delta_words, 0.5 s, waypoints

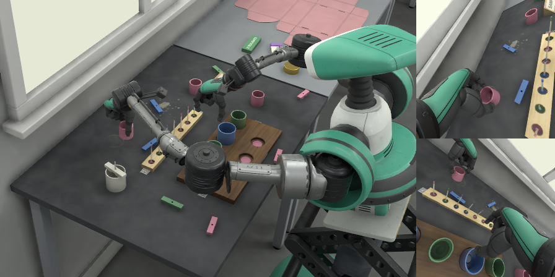R 73 1081 1396, 0 100 -2, -84 1 55, 42, tips 15 7 124, 15 85 126, 6 44 72, -10 41 63, -21 40 57. L -175 1107 1345, 0 100 0, 33 0 -94, 24, tips 15 -18 124, 15 -70 125, 6 -43 71, -10 -41 62, -21 -40 56. Base. Camera 1191, 4 65 76, 100 -7 0

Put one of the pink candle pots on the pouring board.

R left 25 up 4 away 153 cw 8 open 1t500500500i500500500m500500502r500500502l500500503 L right 126 up 62 near 46 cw 15 close 15t501488498i501511498m500500494r500499495l500499496 B500500500
